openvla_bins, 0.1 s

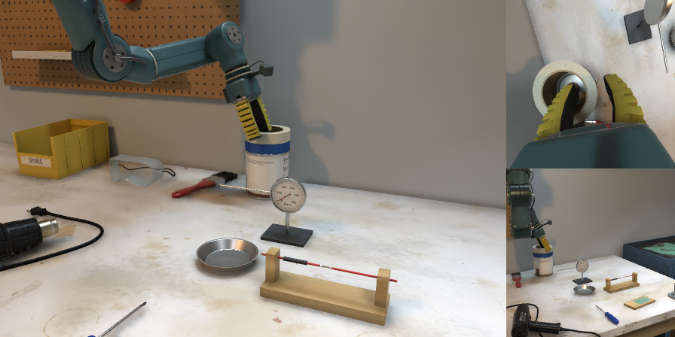R 17 -82 1061, 35 93 11, -40 25 -88, 48. Base. Camera 398, 0 -96 -29

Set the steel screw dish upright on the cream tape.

127 121 123 128 127 130 130 128 128 128
